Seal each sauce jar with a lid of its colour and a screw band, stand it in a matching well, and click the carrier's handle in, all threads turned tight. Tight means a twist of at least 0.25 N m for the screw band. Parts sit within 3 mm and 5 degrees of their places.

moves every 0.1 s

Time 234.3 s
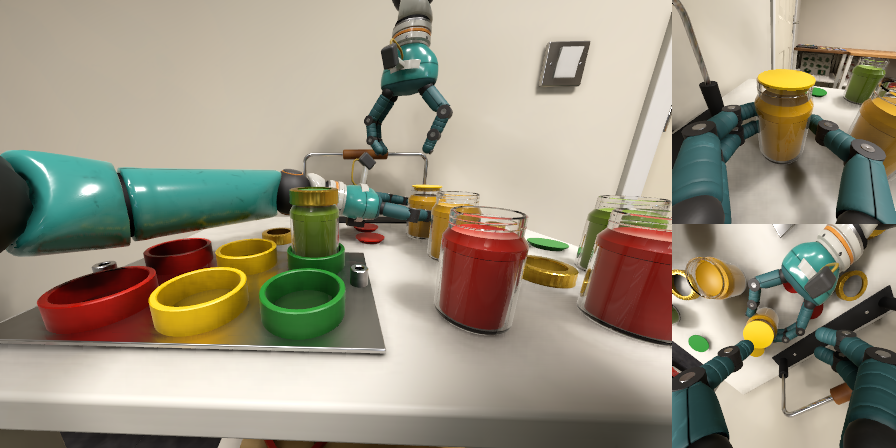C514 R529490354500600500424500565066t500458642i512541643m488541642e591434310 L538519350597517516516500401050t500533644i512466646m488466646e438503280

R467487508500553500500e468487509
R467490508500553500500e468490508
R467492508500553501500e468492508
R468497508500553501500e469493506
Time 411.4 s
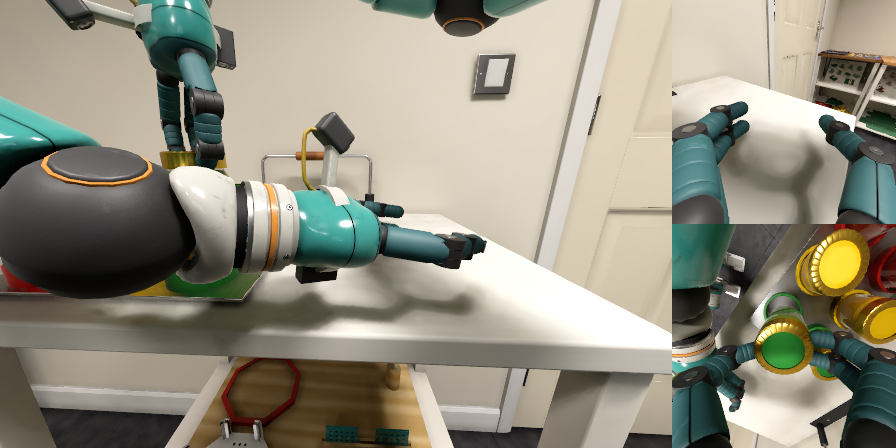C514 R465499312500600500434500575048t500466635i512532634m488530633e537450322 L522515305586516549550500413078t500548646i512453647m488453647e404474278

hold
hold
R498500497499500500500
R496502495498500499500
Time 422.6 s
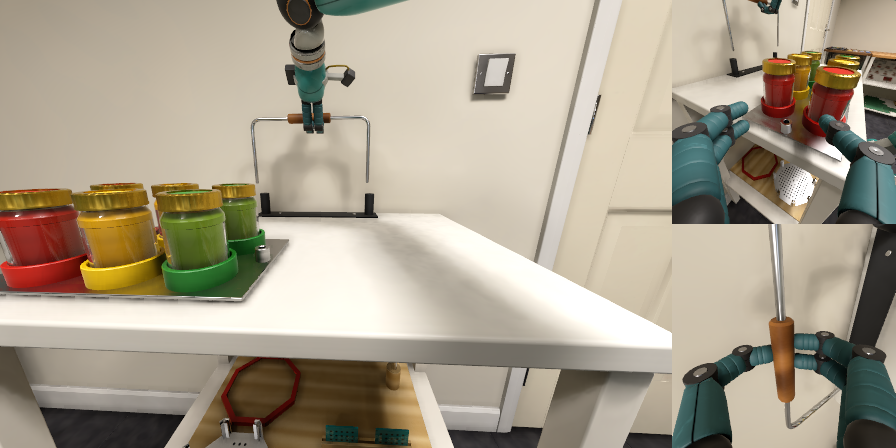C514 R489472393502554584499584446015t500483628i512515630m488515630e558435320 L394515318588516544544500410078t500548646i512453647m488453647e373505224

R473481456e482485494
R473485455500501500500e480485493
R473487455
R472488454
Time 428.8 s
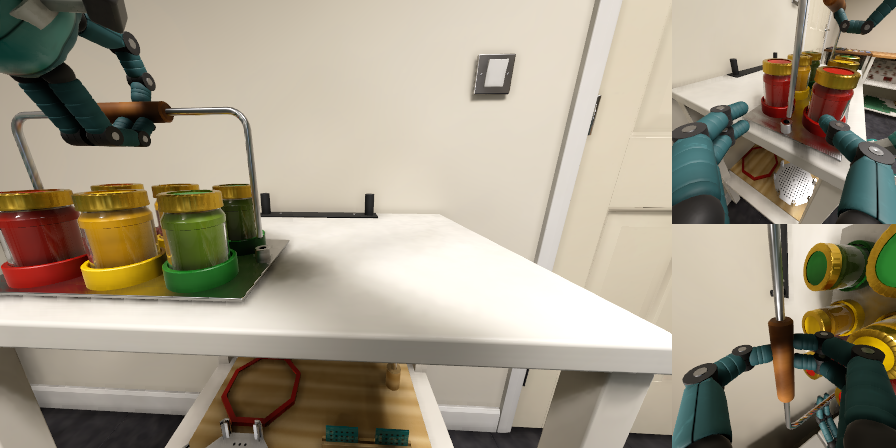C514 R445485322501549587500587451015t500483629i512514630m488515630e507431300 L394515318588516544544500410078t500548646i512453647m488453647e373506224

R501500502501500499500
R501500501501500499500
hold
hold
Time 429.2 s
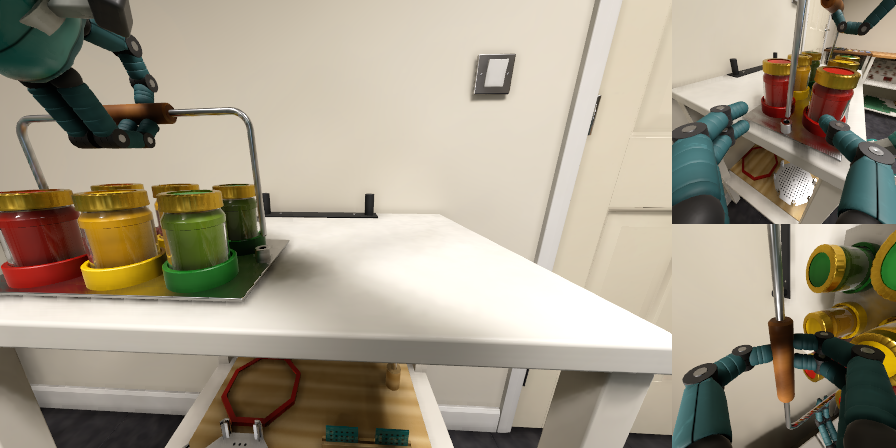C514 R445485323502547588501588453015t500483629i512514630m488515630e507431300 L394515318588516544544500410078t500548646i512453647m488453647e373505224

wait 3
R500499498500501501500
R499499497
R499499498500501501500
R499500499
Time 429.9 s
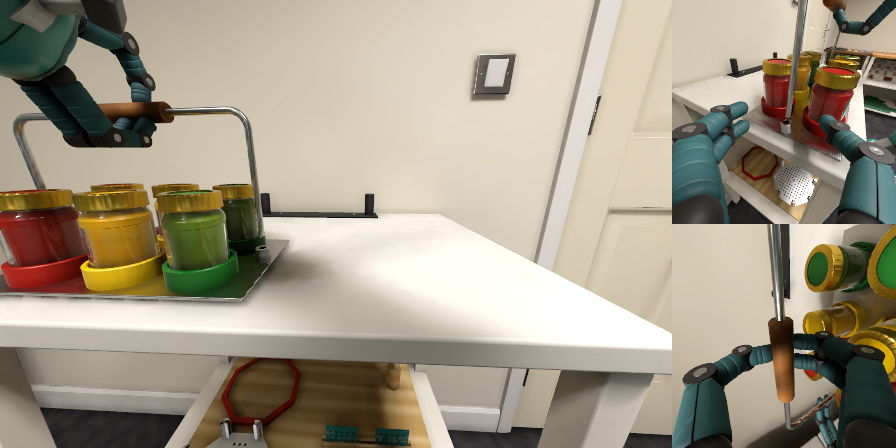C514 R445485322502547588500588453015t500483629i512514630m488515630e506431300 L394515318588516544544500410078t500548646i512453647m488453647e373506224

R500500499
hold
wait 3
R500499501
R501499503500499500500
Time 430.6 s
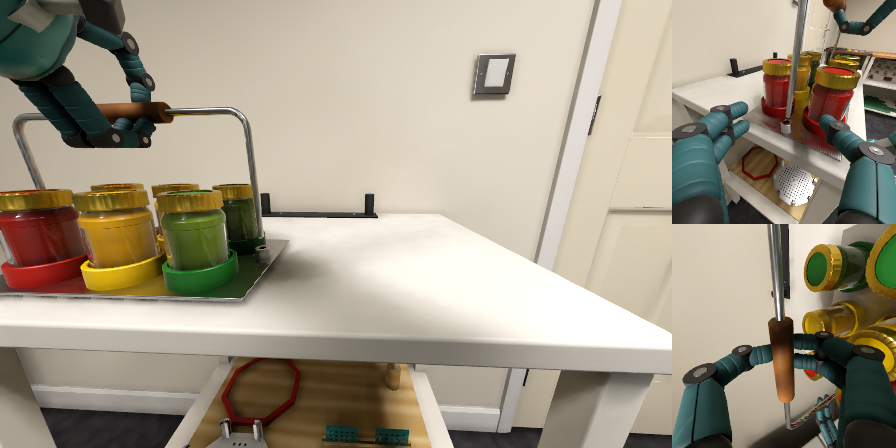C514 R445485322502547588499588453015t500483629i512514630m488515630e506431300 L394515318588516544544500410078t500548646i512453647m488453647e373505224

R501500503500499499500
hold
R500500500
R500500500
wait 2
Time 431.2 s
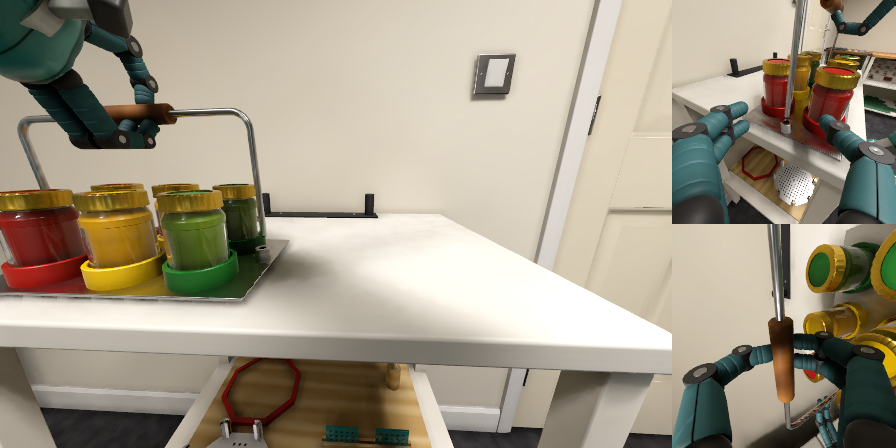C514 R446486323502547588501588453015t500483629i512514630m488515630e507432300 L394515318588516544544500410078t500548646i512453647m488453647e373505224

hold
R500498498
R499498497500501501500
hold
R499500498
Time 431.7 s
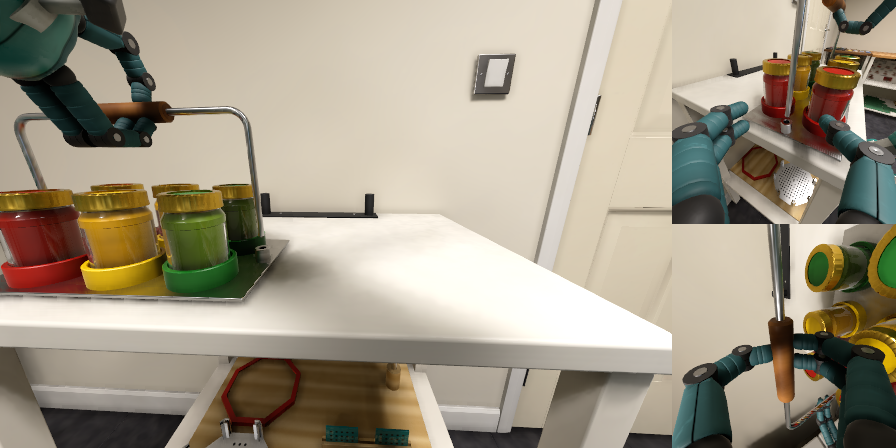C514 R445485322503547588500588453015t500483629i512514630m488515630e506432300 L394515318588516544544500410078t500548646i512453647m488453647e373506224

R500500499500500501500
hold
hold
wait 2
R500499501500500499500
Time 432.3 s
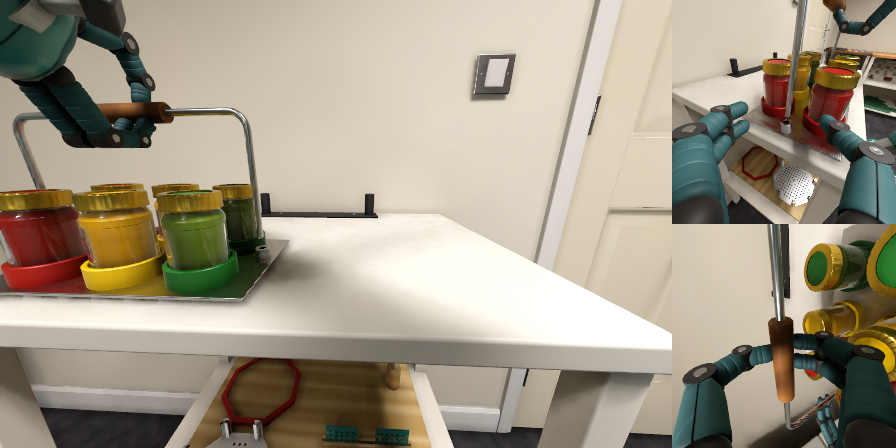C514 R445485322502547588499588453015t500483629i512514630m488515630e506432300 L394515318588516544544500410078t500548646i512453647m488453647e373505224

R501499502500499499500
R501500502500499499500
R501500502
hold
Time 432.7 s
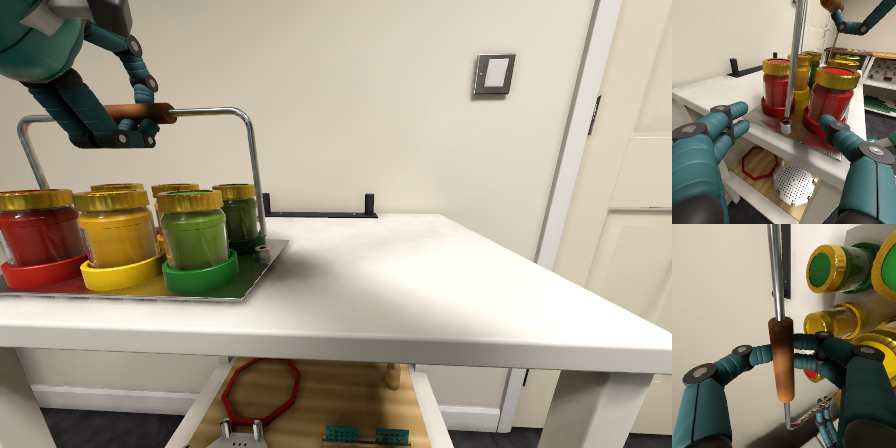C514 R446485323502547588501588453015t500483629i512514630m488515630e507431300 L394515318588516544544500410078t500548646i512453647m488453647e373505224

R500500500
hold
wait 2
R499498498
R498498497500501501500
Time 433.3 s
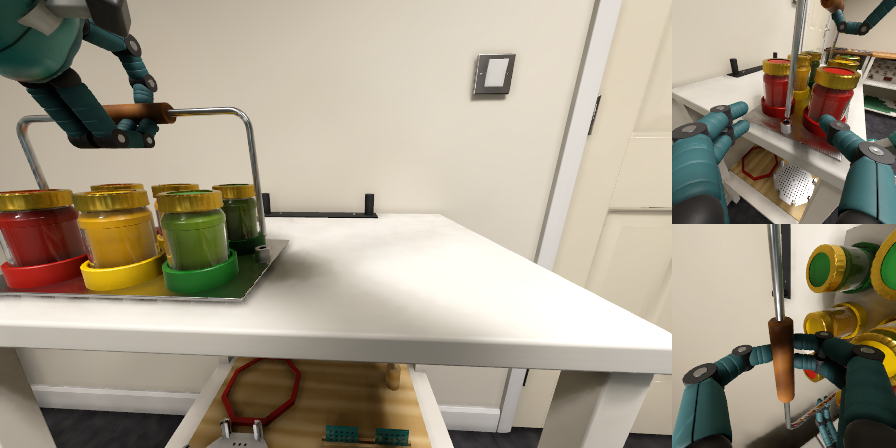C514 R445485323502547588501588453015t500483629i512514630m488515630e506432300 L394515318588516544544500410078t500548646i512453647m488453647e373505224

R498498497
R499500498
hold
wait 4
R501499501
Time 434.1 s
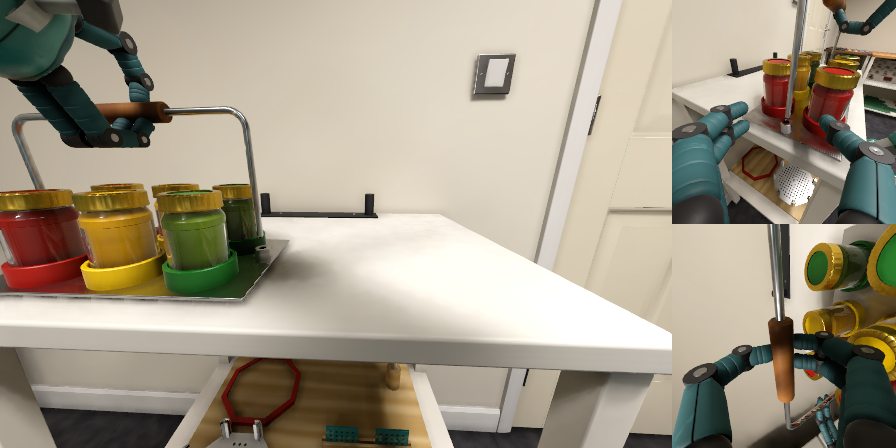C514 R445485322503547588500588453015t500483629i512514630m488515630e506432300 L394515318588516544544500410078t500548646i512453647m488453647e373505224

R502500502
R502500502501499500500
R501500501
hold
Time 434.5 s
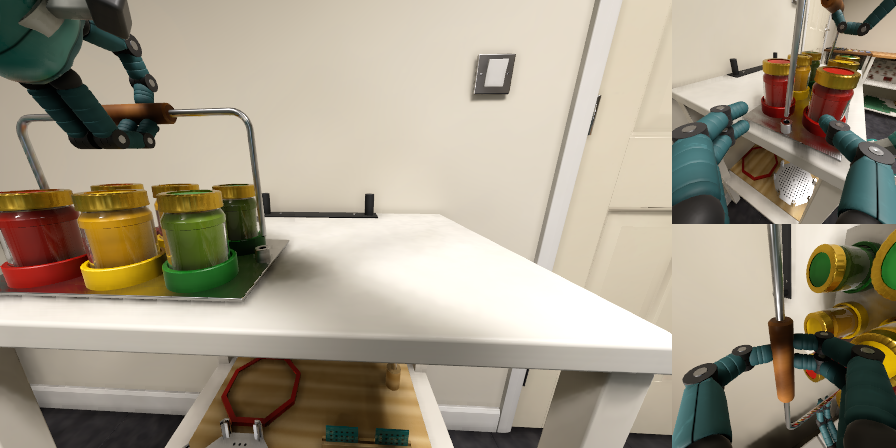C514 R446486323502546589500589454015t500483629i512514630m488515630e506432300 L394515318588516544544500410078t500548646i512453647m488453647e373506224

R500500500
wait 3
R501502498
R501505497499501502500
R501506498
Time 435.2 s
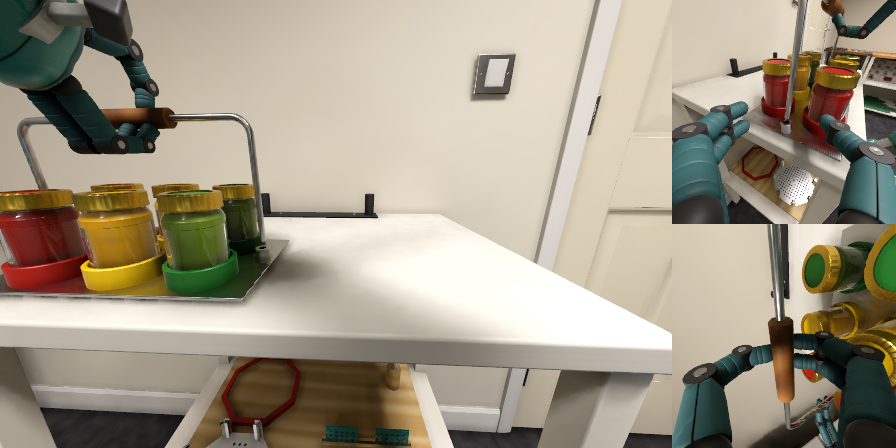C514 R446487322502547588498588453015t500483629i512514630m488515630e506432300 L394515318588516544544500410078t500548646i512453647m488453647e373506224

R500505499
R500505499
R500505500
R500507500e498498497
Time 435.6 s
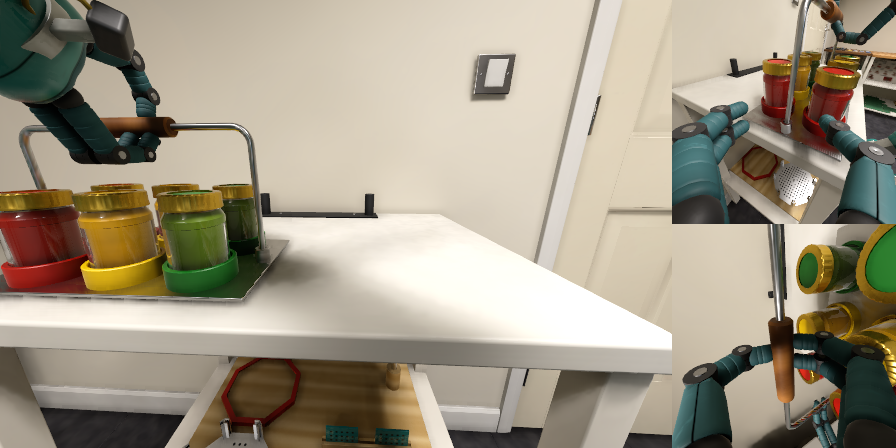C514 R446490322502547588498588453015t500483629i512514630m488515630e506434301 L394515318588516544544500410078t500548646i512453647m488453647e373505224

R500508500e498496496
hold
hold
hold
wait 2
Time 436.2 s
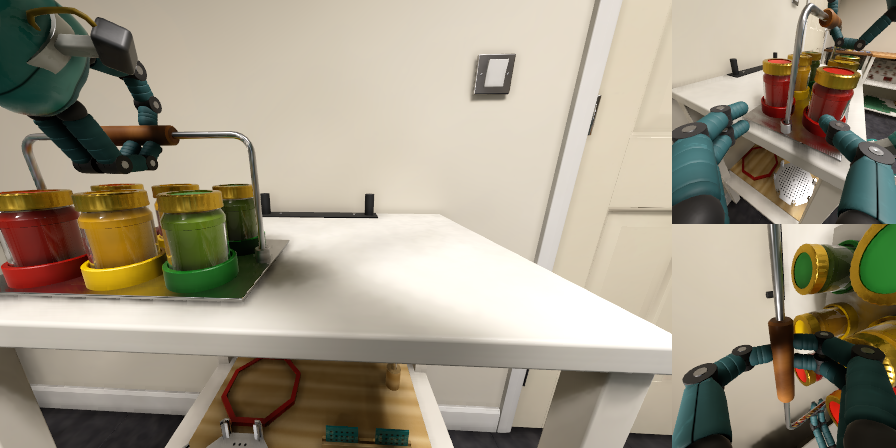C514 R446491322502547588498588453015t500483629i512514630m488515630e505433300 L394515318588516544544500410078t500548646i512453647m488453647e373506224

R500503500
R500507500
R500509499
R500511498m500479487
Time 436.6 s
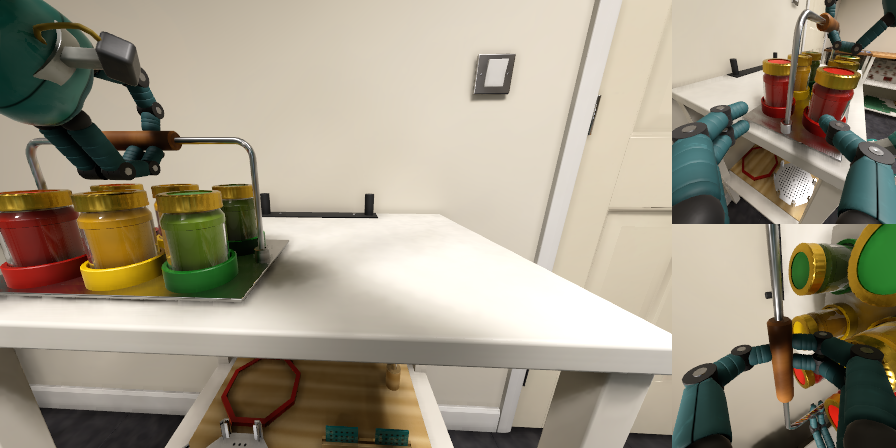C514 R446493322502546589498589454015t500481629i512513630m488513629e504434300 L394515318588516544544500410078t500548646i512453647m488453647e373506224

R500511497
R500513498
R500513498t500525484i500482488m500482488
R500513497t500527482i500483489m500483489
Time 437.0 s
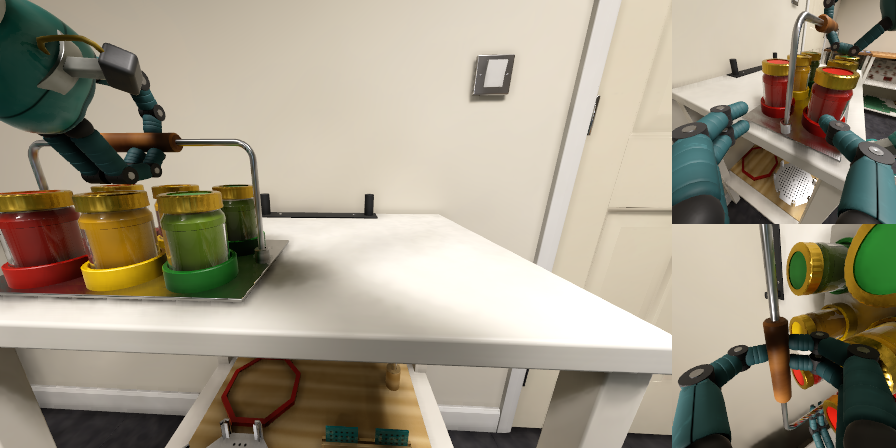C514 R446494323502546589497589454015t500479629i512510629m488511629e504435300 L394515318588516544544500410078t500548646i512453647m488453647e373506225

hold
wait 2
R500507498
R500503498
R500499497
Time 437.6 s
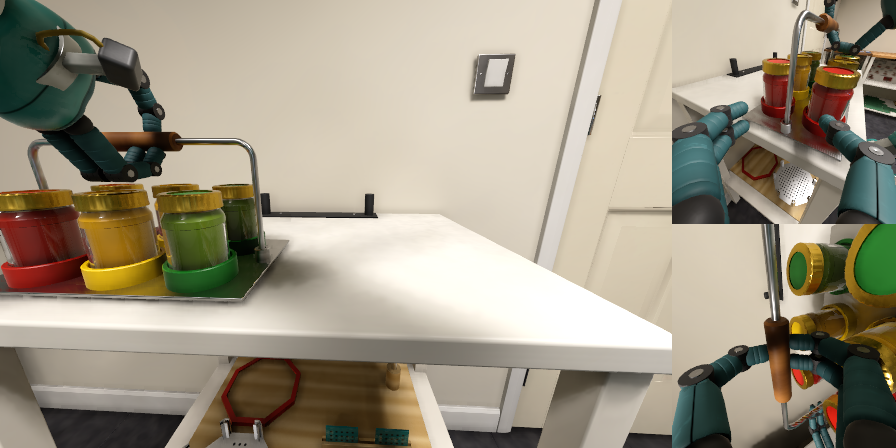C514 R446493323502547588498588453015t500479629i512511629m488511629e504435300 L394515318588516544544500410078t500548646i512453647m488453647e373506224

R500496497
R500496497
Rt500525482i500480487m500480487
R500497497
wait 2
R500499497t500513492i500488494m500489494
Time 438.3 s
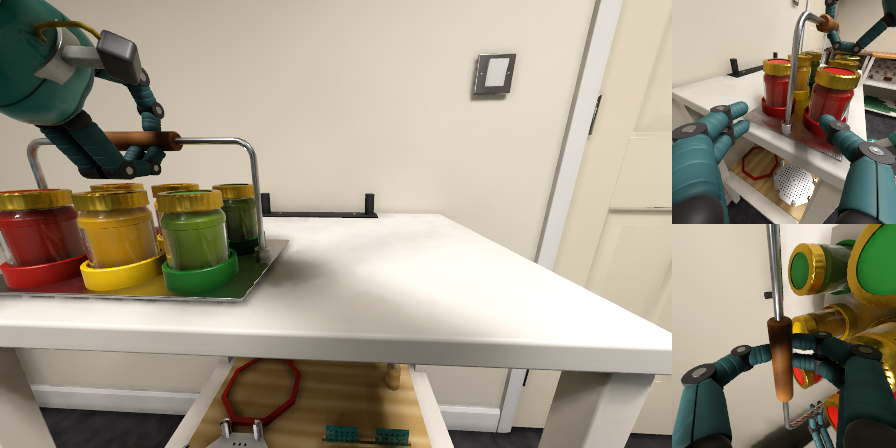C514 R446493322502547588498588453015t500481630i512513630m488513630e505434300 L394515318588516544544500410078t500548646i512453647m488453647e373505224

R500500497t500499500i500499500m500499500
Rt500499500i500501500m500501500
R500501498t500498500i500503500m500502500
Rt500498498i500503499m500503499
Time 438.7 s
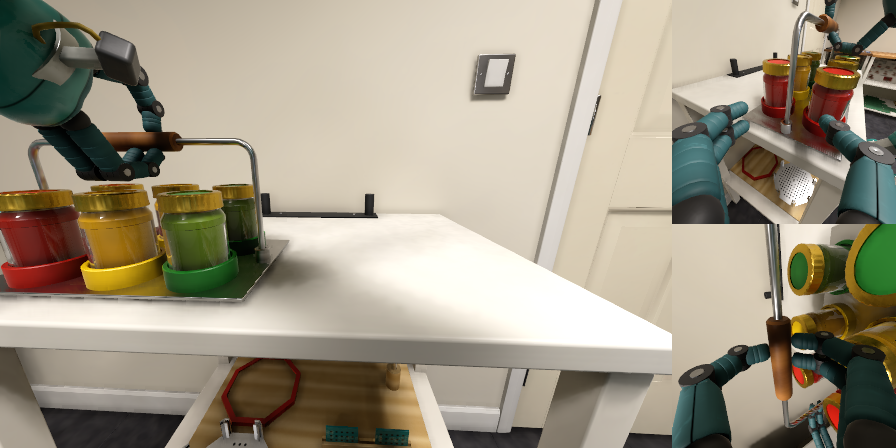C514 R446493322502547588498588453020t500478631i512515631m488515631e505434300 L394515318588516544544500410078t500548646i512453647m488453647e373505224

Rt500494499i500509499m500509499
Rt500486499i500515500m500516500
R500500500t500486499m500514500
Rt500494500
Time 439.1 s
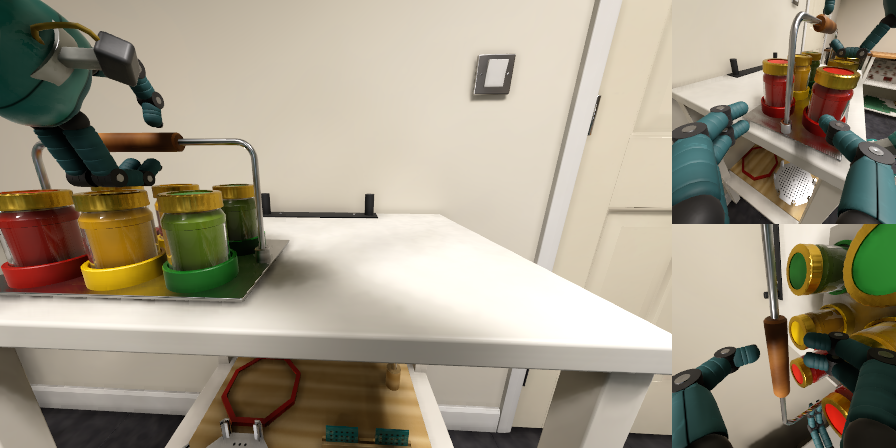C514 R446493322502547588498588453046t500465629i512528631m488529631e505434300 L394515318588516544544500410078t500548646i512453647m488453647e373506224

hold
Rt500503500
hold
hold
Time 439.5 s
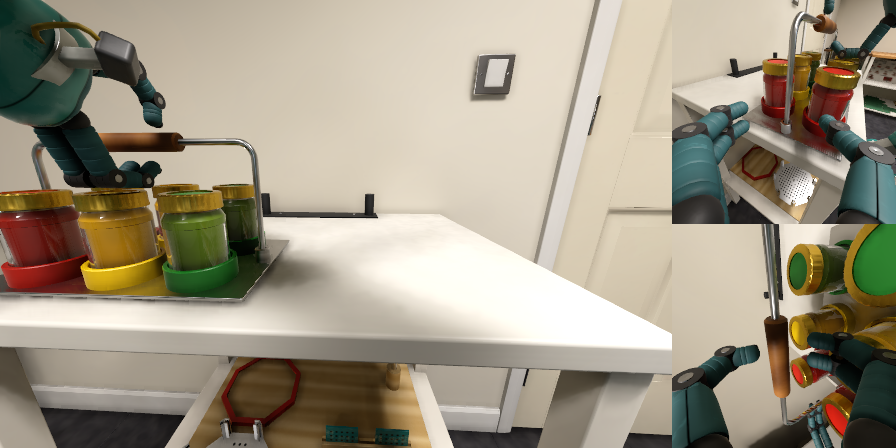C514 R446493322502547588498588453046t500467629i512531631m488531630e505434300 L394515318588516544544500410078t500548646i512453647m488453647e373506224

R500496493 L495498497
R500492486 L489496494
R500488484 L481494491
R500484486 L476493489
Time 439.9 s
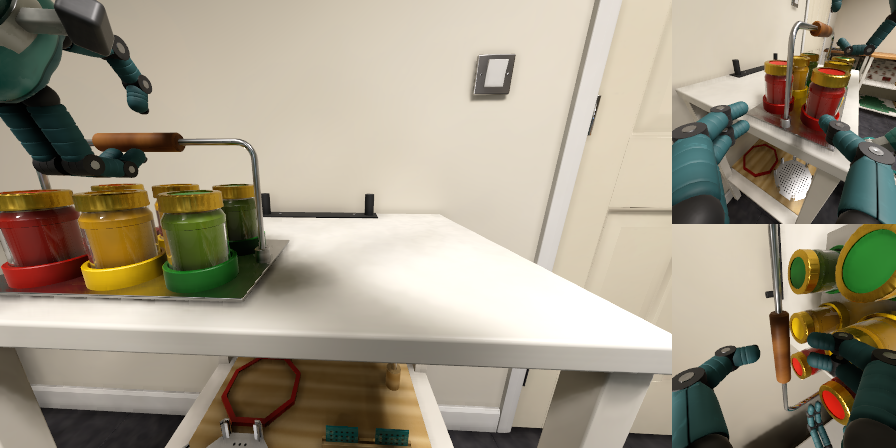C514 R446489317502547588498588453046t500468629i512531631m488531630e504433298 L389513315588516544544500410078t500548646i512453647m488453647e373504224

R499474486e501483490 L475491488
R500465486e503478488 L476491488
R500460488e506477489 L480493490
R500462491 L485495493
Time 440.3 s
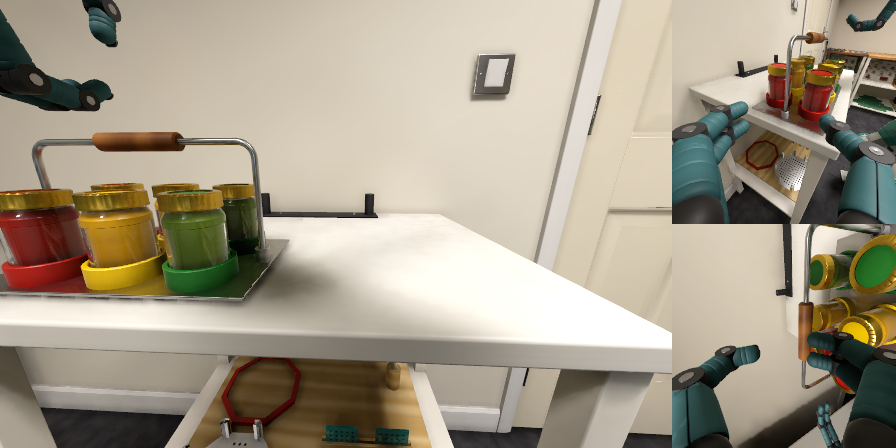C514 R446474311502547588498588453046t500468629i512531631m488531630e505424294 L379510310588516544544500410078t500548646i512453647m488453647e371500224

R500471495 L491497496
R500480498 L496498498
R500490499
hold
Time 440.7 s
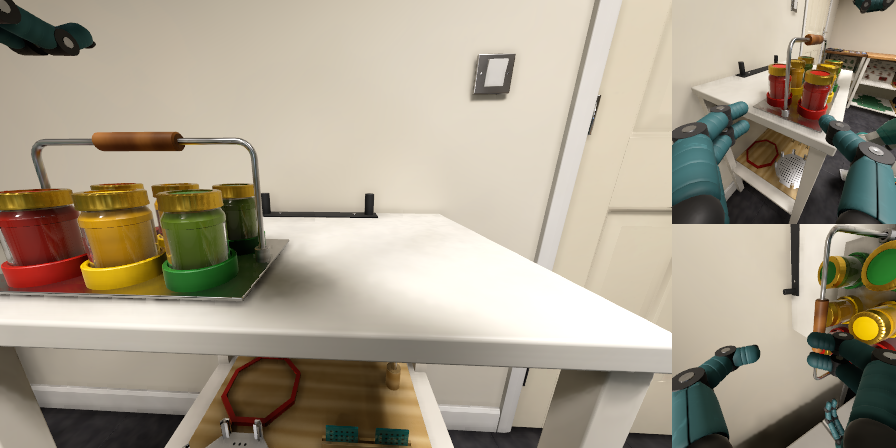C514 R446467310502547588498588453046t500468629i512531631m488531630e507420292 L377509310588516544544500410078t500548646i512453647m488453647e370499224

hold
hold
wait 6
R500501500
hold
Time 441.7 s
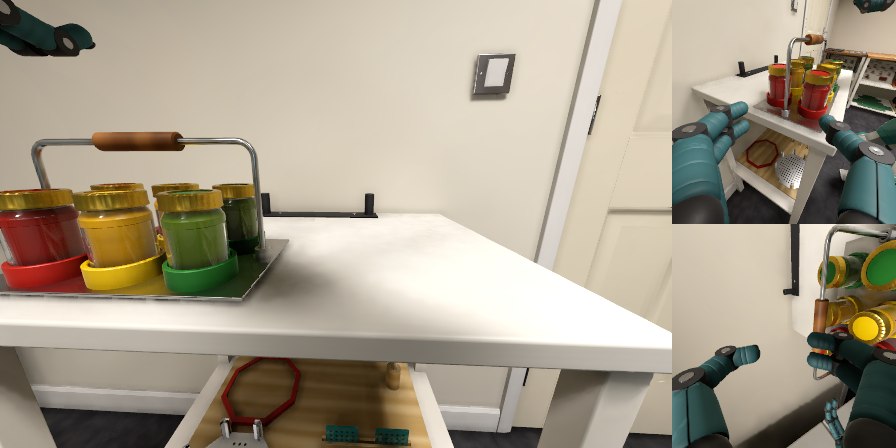C514 R446467310502547588498588453046t500468629i512531631m488531630e507420292 L377509310588516544544500410078t500548646i512453647m488453647e370499224

hold
hold
hold
hold
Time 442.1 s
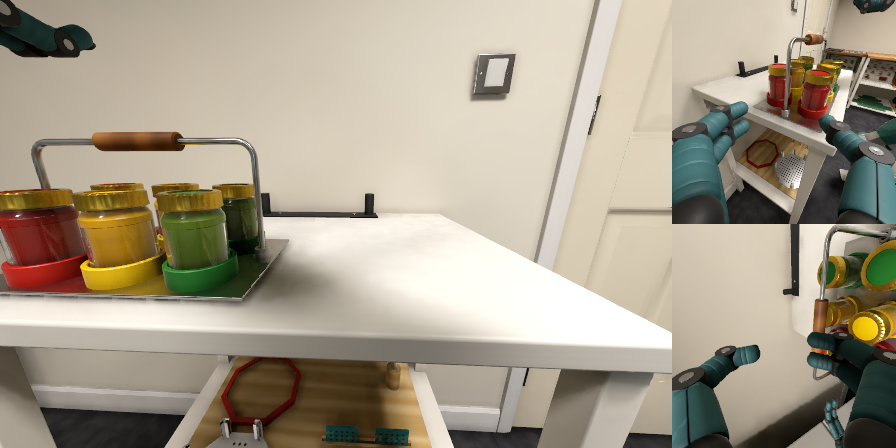C514 R446467310502547588498588453046t500468629i512531631m488531630e507420292 L377509310588516544544500410078t500548646i512453647m488453647e370499224

hold
hold
hold
